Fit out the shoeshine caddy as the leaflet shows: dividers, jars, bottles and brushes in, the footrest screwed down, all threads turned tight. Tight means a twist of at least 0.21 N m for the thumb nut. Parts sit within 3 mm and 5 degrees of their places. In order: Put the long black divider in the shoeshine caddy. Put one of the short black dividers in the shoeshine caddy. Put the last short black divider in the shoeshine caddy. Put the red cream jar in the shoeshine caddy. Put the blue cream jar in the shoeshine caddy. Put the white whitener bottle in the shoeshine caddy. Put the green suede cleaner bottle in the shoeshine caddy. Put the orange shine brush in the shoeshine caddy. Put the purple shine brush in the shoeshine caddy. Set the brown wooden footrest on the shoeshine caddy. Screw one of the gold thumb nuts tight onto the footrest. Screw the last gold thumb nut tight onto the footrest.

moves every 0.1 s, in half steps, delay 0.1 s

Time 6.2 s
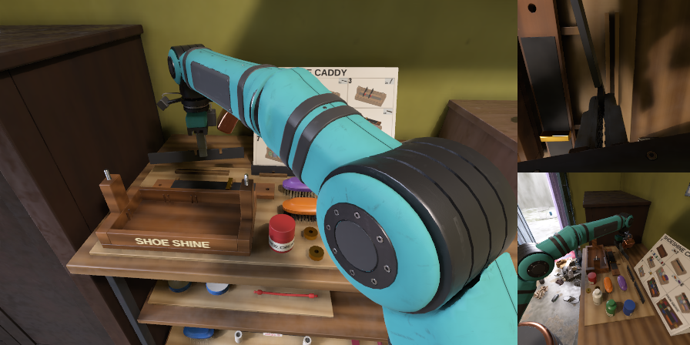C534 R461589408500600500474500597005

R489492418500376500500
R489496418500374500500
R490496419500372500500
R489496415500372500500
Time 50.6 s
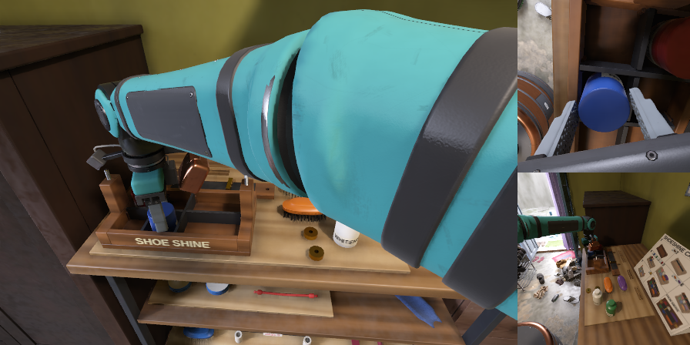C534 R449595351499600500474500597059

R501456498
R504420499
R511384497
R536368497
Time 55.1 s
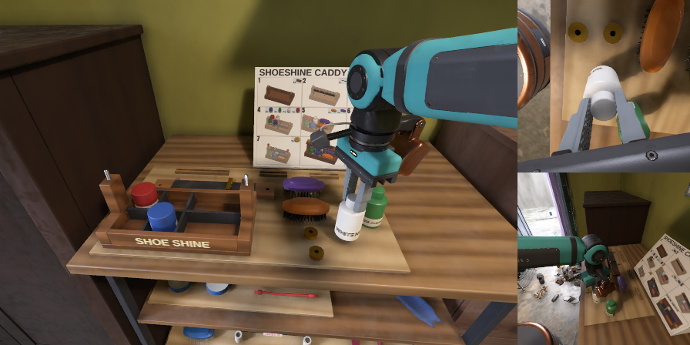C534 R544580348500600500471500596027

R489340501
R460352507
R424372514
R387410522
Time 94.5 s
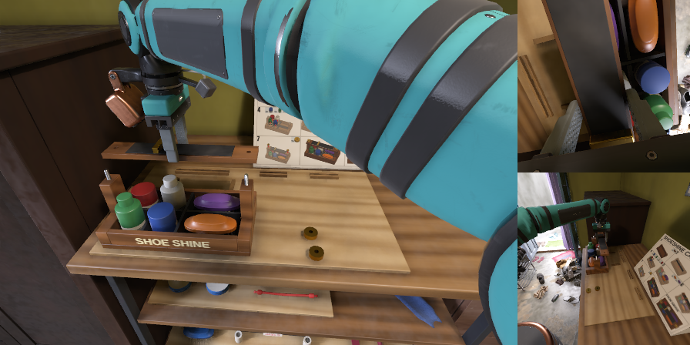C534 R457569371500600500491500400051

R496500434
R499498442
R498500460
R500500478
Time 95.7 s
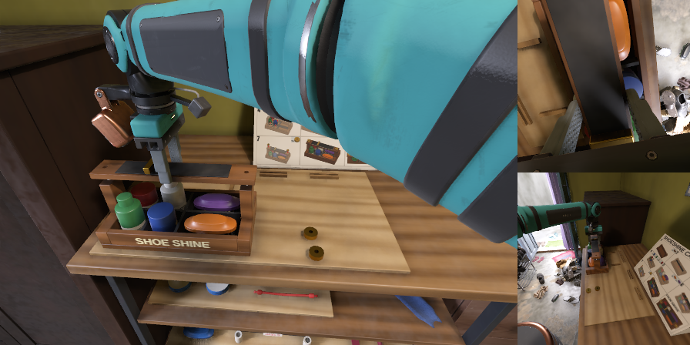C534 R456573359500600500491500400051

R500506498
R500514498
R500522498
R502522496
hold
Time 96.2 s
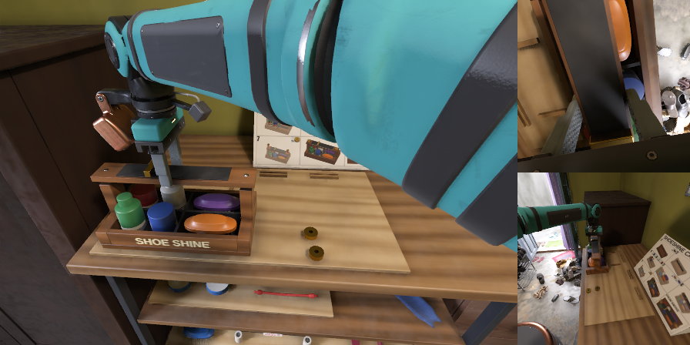C534 R456576360500600500491500400051

R502504498
hold
hold
hold
R502498498500500500514
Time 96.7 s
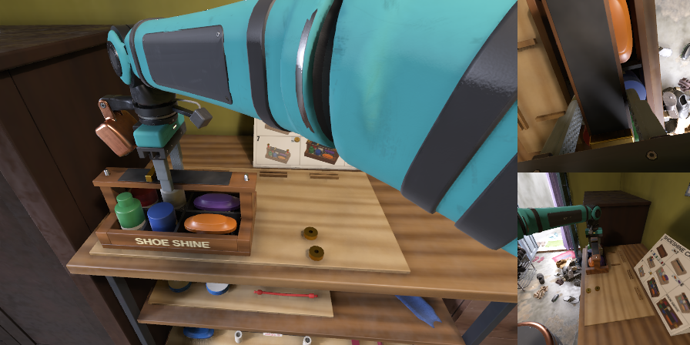C534 R456577360500600500491500400051

R502498496500500500509
hold
hold
R500492498
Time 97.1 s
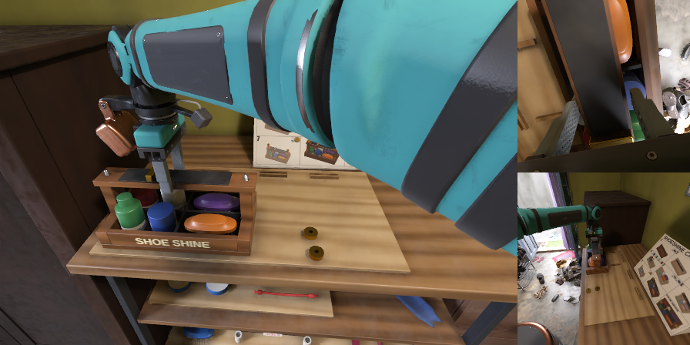C534 R456577359500600500491500400060

R502468498
R512442497500502500500
R545424492500510500500
R587424486500520500500
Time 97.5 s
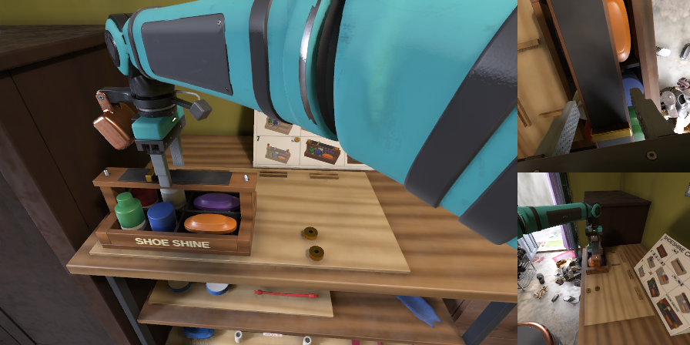C534 R458571359500600500490500401060

R627448481500528500500
R650478478500534500489
R661504478500538500500
R665514477500538500500
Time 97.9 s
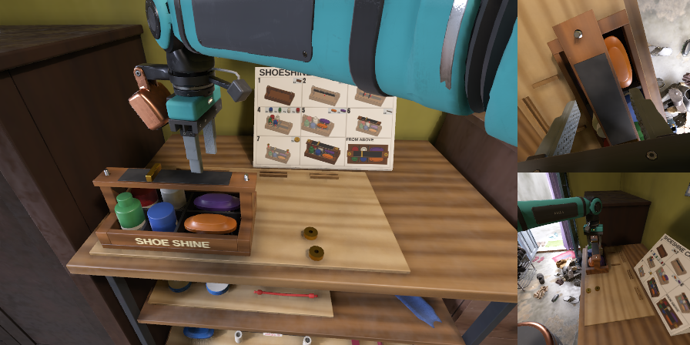C534 R480566357500600500472500404049

R668518475502538499500
R667520476502538499500
R662528475501538497500
R653542478499536498500
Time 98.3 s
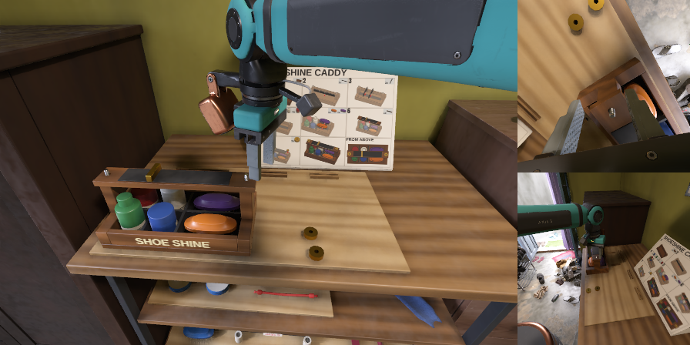C534 R507569353499600500452500412049

R626564481499530498500
R595584486500522500500
R558600490502514499500
R533608494
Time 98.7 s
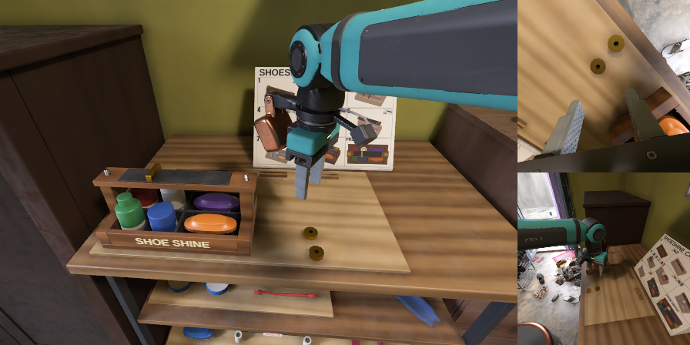C534 R524580351499600500441499420049

R516602495
R506586495
R502556496
R500528497500500500500
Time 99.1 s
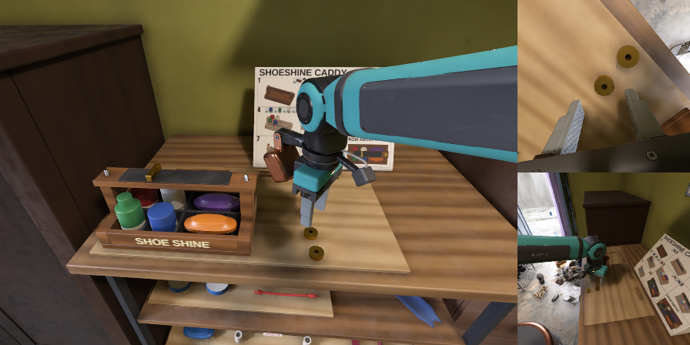C534 R527597350500600500439500421049

hold
hold
hold
R500518497500506500500
R502540496500510500500
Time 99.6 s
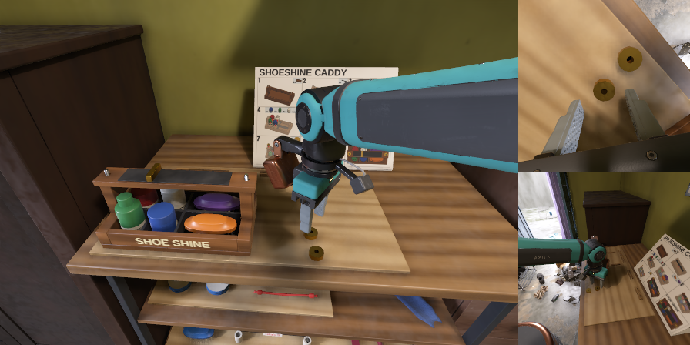C534 R527598351500600500439500421049

R500554497500510500500
R500552497
R500534497
R500518497500502500500
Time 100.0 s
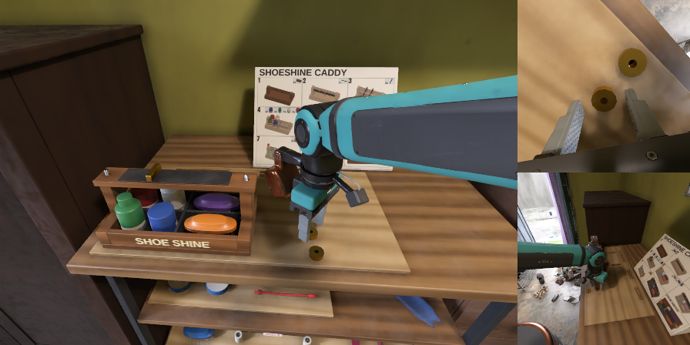C534 R526607350500600500435500424049

hold
R502498499500500500460
R502498499500500500460
R502496499500500500463
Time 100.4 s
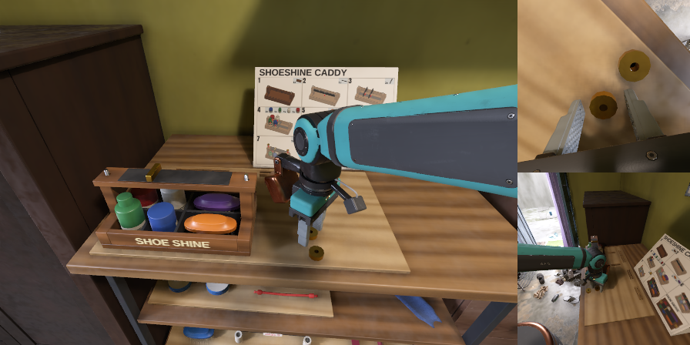C534 R526608350500600500435500424028

hold
hold
hold
R500472497
R500444497
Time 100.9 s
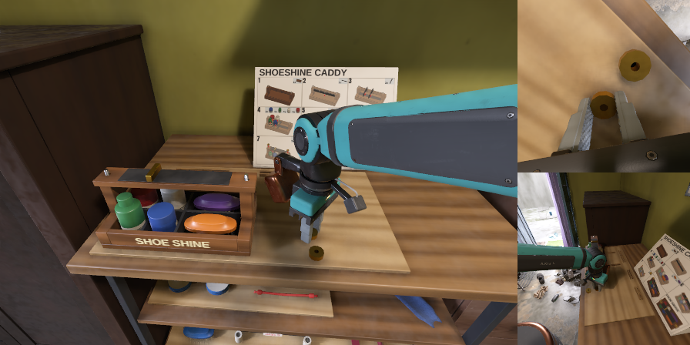C534 R526608350500600500435500424027

R500404497
R500376497
R497356497
R489352499
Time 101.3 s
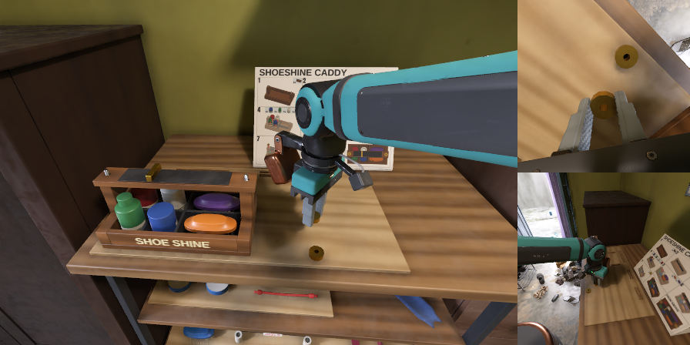C534 R526590350500600500435500424027

R462360501500504500500
R431378506500506500500
R394412510500508500500
R367444513500510500500
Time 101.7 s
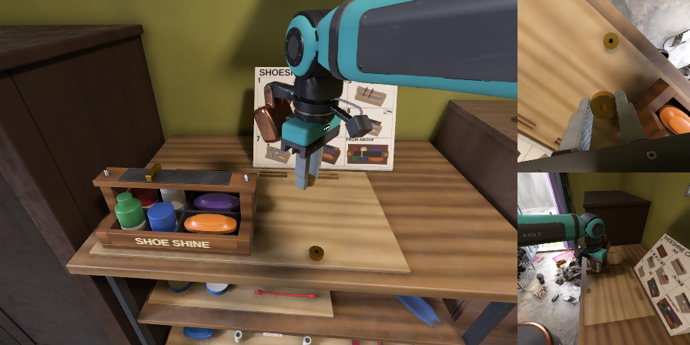C534 R517570351500600500433500426027

R352472515500512500500
R345486516501512501500
R344492514501512501500
R343494516500512503500
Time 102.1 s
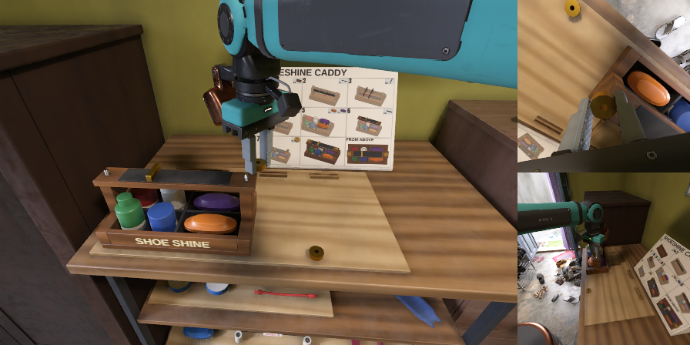C534 R496567354501600500429501430027

R343494515499512501500
R342494517499512501500
R342494514500512500500
R342494514502512501500
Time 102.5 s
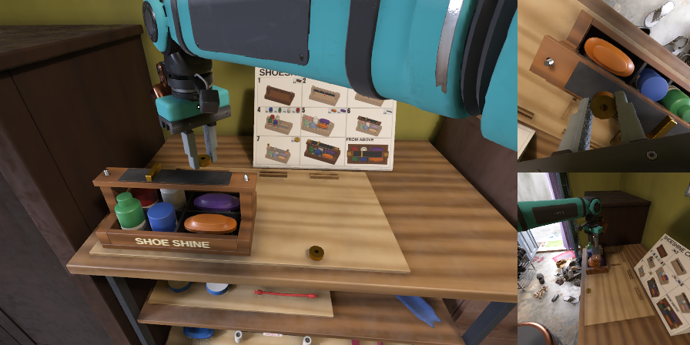C534 R467566358501600500423500436027

R342494514502512501500
R344494515500512503500
R345496516500512503500
R354496515499512502500
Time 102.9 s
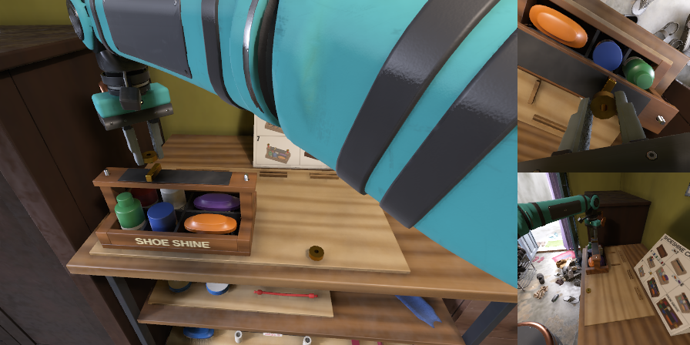C534 R441565360500600500419500441027

R376496511
R407496508500506500500
R444494503
hold
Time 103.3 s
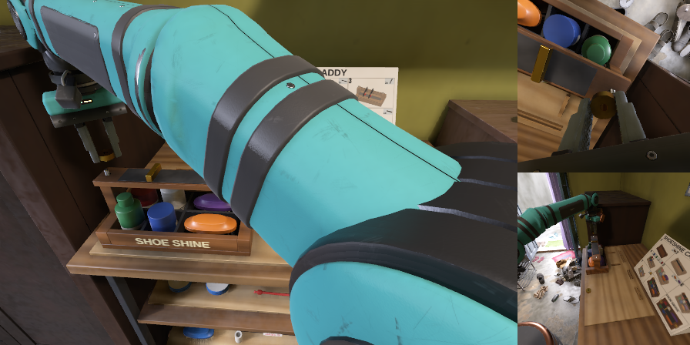C534 R423565362500600500417500444027

R492496497
hold
hold
hold
R501514498
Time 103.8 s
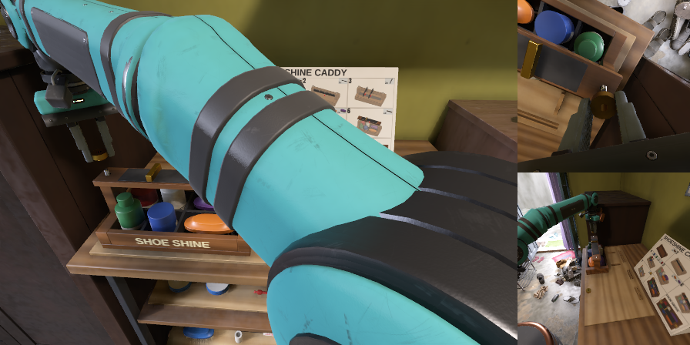C534 R422565362500600500417500445027

R501530498
R501536498500502500500
R501532498
R501522498
